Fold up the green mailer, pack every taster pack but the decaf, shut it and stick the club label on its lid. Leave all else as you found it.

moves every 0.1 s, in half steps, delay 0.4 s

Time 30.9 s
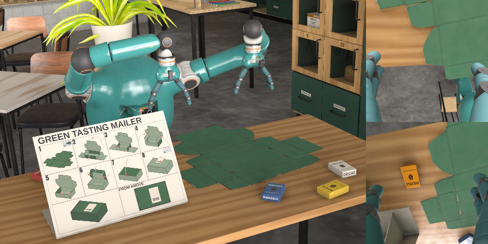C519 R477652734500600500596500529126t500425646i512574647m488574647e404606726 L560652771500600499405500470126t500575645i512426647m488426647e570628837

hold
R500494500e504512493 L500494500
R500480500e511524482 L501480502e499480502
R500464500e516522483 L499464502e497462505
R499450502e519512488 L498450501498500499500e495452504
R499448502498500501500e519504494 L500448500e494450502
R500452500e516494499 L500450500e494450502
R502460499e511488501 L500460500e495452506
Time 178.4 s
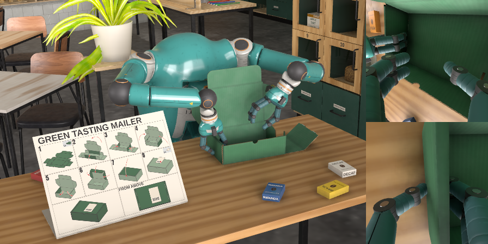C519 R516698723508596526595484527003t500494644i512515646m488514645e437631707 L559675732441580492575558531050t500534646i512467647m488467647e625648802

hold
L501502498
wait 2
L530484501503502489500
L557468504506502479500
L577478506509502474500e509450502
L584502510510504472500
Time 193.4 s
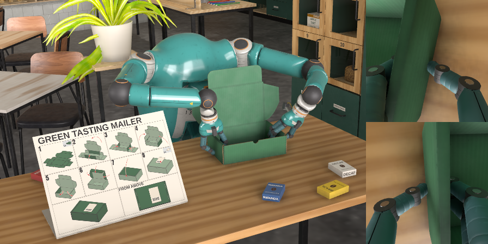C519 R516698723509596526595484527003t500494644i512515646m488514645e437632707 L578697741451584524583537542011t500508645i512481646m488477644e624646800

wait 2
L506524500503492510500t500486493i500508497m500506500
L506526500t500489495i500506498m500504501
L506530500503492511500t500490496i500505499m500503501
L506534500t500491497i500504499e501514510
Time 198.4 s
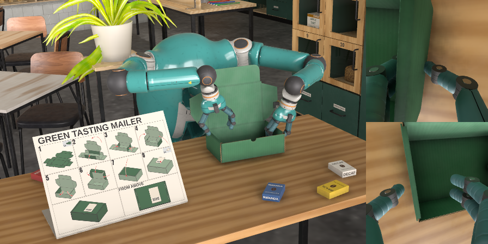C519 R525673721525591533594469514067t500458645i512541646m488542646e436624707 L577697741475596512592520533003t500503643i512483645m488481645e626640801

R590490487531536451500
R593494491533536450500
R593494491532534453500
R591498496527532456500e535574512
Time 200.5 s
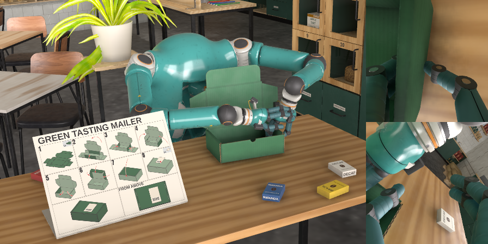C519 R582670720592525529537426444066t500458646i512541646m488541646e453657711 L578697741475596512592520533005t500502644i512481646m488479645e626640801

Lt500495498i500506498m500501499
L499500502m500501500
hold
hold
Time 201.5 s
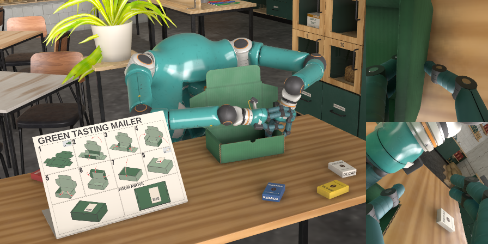C519 R582670720592525529537426444066t500458646i512541646m488541646e453657711 L577697741475596512592520533006t500503645i512481646m488479645e626640802

R500516500
R500518500
R499522498 Li500507498m500503499
R499528498t500494500 Lt500494497i500508497
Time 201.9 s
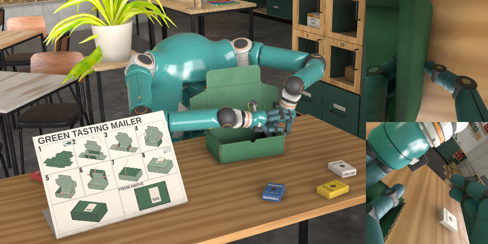C519 R581673720592525529537426444066t500458646i512541646m488541646e453659712 L577697741475596512592520533006t500503645i512481646m488479645e626640802

R499532496t500491500 Lt500493497i500509497m500504499
R499532496t500488501e498514507 Lm500503499
R501534496t500484501e499512504
R500536494t500481501e502514506 Lt500493497
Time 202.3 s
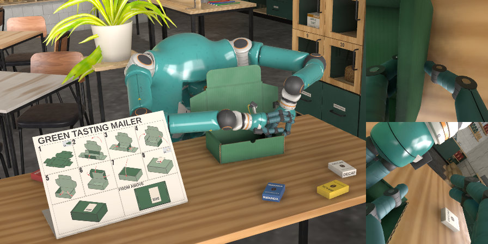C519 R581675721592524530537426444059t500465645i512541646m488541646e453661712 L577697741475596512592520533006t500503645i512481646m488479645e626640802

Rt500478501e498516507
R498534492t500475502
Rt500473501
Rt500471501
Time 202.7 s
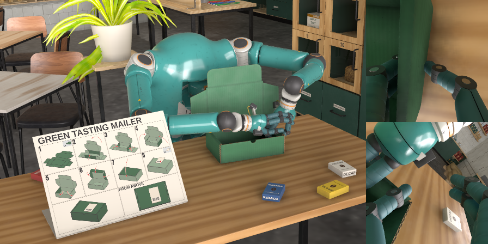C519 R581676721593523530537427443055t500470644i512541646m488541646e453662713 L577697741475596511592520534005t500503645i512482646m488480645e626640802

Rt500469500
Rt500467500
Rt500466499
Rt500465498
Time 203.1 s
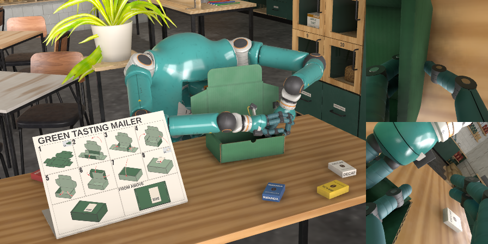C519 R581676721593523530537427443055t500469644i512541646m488541646e453662713 L577697741475596511592520534005t500503645i512481646m488480645e626640802

Rt500464497
R499536496t500463497
R499522498t500463497
R498508501494500502500t500464496
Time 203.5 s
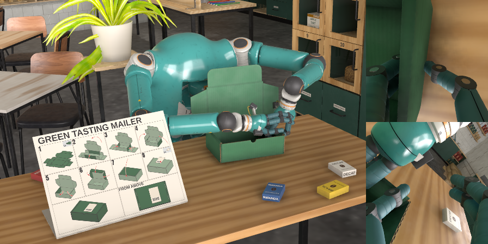C519 R581675721593523530536427442058t500466645i512541646m488541646e453662713 L577697742475596511592520534005t500503645i512481646m488480645e626640802

R499498502t500466496
R495494506e496480493 Lt500494498
R491498505t500477496e492482494 Lt500497499i500508498m500502500
R490504503t500484497e491494497 Lt500496498i500508497m500503499
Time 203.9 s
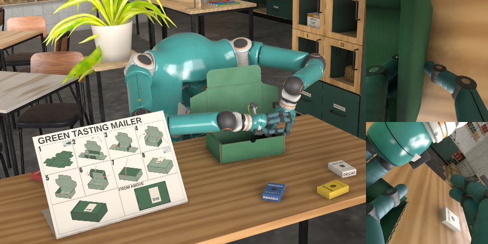C519 R581674720593523529536427443065t500459645i512541646m488541646e453661712 L577697741475596512592520533005t500503645i512481646m488479645e626640802

R492512500t500491498e494504500 Lt500495498i500509497m500505499
R494520500t500495499e494508502 Lt500494497m500506498
R494526500t500498499e497512505
R496532499t500500499e498516507
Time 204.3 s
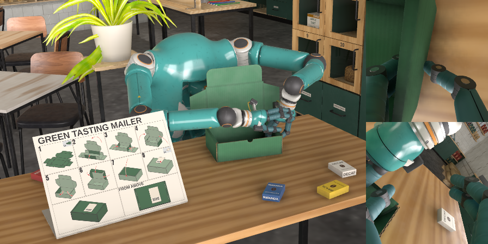C519 R581671720593523529536426443082t500442645i512541646m488541646e452657711 L577697742475596512592520533006t500503645i512481647m488478646e626640802

R497536497t500500499e498518507 L501500498501500502500t500495498m500505499
R498538494t500499500e498520507 Lt500497499i500507498m500503499
R498538492t500496501e498520507
R497540490t500494501e498520509 Li500506498
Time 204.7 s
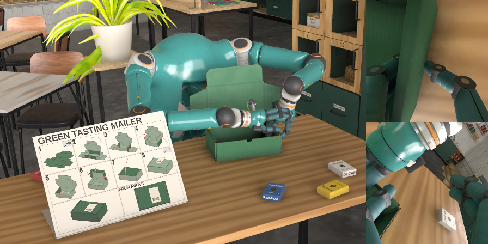C519 R580672721593523529536426443076t500448645i512541646m488541646e452659711 L577697742475596512592520533005t500502645i512481647m488478646e626640802

R500542492t500491501e498522509
R500542492e498522509
R500542492t500484501e498522507
R499540490t500481501e498520507 Lt500496498i500507497m500504499
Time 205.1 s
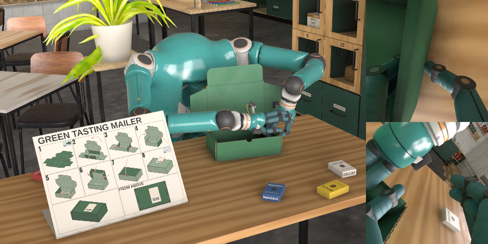C519 R580675721593523530536427442063t500461645i512541646m488541646e452661712 L577697742475596512592520533006t500503645i512482647m488478646e626640802

R497540490t500479501e498518507 Lt500495498i500508497
Rt500477501e498516507 Lt500494497m500505498
Rt500475500 Lm500506498
Rt500473500 Li500509496
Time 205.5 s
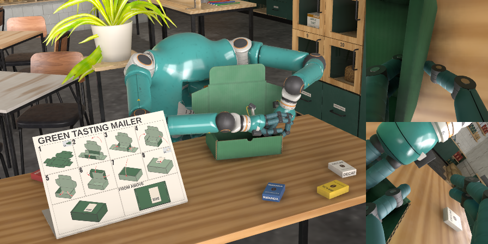C519 R580676721593522530536427442056t500468644i512541646m488541646e452662713 L577697742475596512592520533006t500503645i512482647m488478646e626640802

Rt500472500
Rt500471499
Rt500470499
Rt500469498
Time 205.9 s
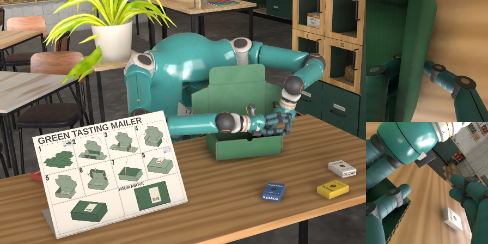C519 R580676721593522530536427442057t500467644i512541646m488541646e452662713 L577697742475596512592520533005t500502645i512482647m488478645e626640802

R498536492t500464497i500504500m500505500 Lt500497499i500505498m500503499
R498520492t500457495i500509500m500509500 L500498500500500500500t500499500i500501500m500501500
R493502492t500456493m500509500 Lt500501500i500499500m500499500
R484484490t500459492 L500496500t500503500i500497500m500497500
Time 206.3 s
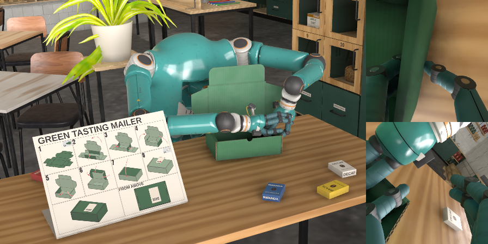C519 R580675721593522530536427442059t500465645i512541646m488541646e452662713 L577697742475596512592520533005t500502645i512482646m488478645e626640802

R461472487493496504500t500465491 Lt500504500i500497500m500497500
R427464480490494509500 Lt500511500i500494499m500495499
R400464480485488519500t500485494 L506498498t500525500i500486499m500488499
R383476492473478535500t500502500e423404486 L504496499t500532499i500479500m500478499
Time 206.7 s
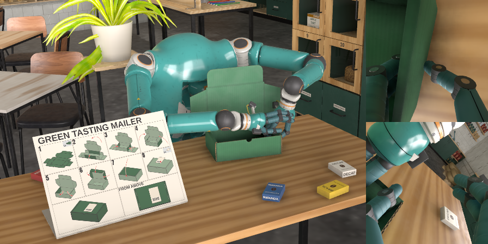C519 R580672719593523529536427442085t500447646i512549647m488549647e451659711 L577697742475596512592520533008t500503645i512479647m488476646e626640802

R380484509464472548500t500524507 L501476496503504497500t500537499i500474501m500472500
R377492516460470556500t500527507 L503440491508514491500t500531499i500473500m500473500
R376496519459468558500t500521504 L511410486510520491500t500519500m500484500
R376498519461468558500 L524400489508520491500i500492499m500495500e485444471
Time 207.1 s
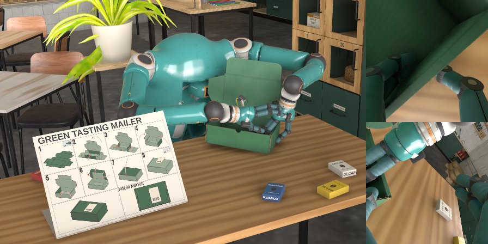C519 R563666715588535531546426451114t500419638i512550646m488550647e436645708 L577696742475596512592520533036t500520646i512470646m488464646e626640802

R377500516462468555500 L548408500499516498500i500501499m500503500
R376502512468466553500 L582424515486508508500m500506500
R375506506479468548500e474460512 L606438525477500515500m500506500
R374510498494468542500e465474515 L612442527474498518500i500501500m500506500
